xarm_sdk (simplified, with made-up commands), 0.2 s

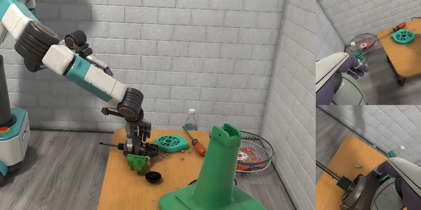R 584 -451 330, -3 -7 -100, 43 90 -8, 74, tips 14 6 123, 21 96 121, 4 94 123, -13 90 119, -28 90 104. L 483 -99 422, -7 -33 -94, -100 4 5, 88, tips 15 4 122, 21 -98 120, 4 -99 123, -13 -100 119, -28 -98 101. Camera 435 -1469 951, 20 89 -41, 98 -20 4
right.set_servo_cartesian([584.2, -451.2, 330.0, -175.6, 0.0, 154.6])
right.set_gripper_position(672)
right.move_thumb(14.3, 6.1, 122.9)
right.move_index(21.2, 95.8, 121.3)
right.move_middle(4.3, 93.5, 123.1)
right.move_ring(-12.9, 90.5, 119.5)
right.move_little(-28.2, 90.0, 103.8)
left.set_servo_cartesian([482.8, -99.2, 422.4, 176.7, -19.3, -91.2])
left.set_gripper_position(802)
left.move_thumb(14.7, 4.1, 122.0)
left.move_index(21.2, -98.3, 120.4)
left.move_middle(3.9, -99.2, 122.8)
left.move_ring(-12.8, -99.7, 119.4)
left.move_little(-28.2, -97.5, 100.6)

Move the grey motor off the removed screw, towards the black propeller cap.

right.set_servo_cartesian([583.2, -451.6, 329.9, -175.9, -0.1, 154.8])
right.set_gripper_position(659)
right.move_thumb(14.4, 5.1, 122.9)
right.move_index(20.1, 95.9, 121.2)
right.move_middle(3.2, 93.6, 123.1)
right.move_ring(-12.9, 90.3, 119.5)
left.move_index(21.2, -97.9, 120.9)
left.move_middle(3.9, -99.6, 122.7)
left.move_ring(-12.1, -100.2, 119.9)
left.move_little(-28.1, -97.6, 100.5)
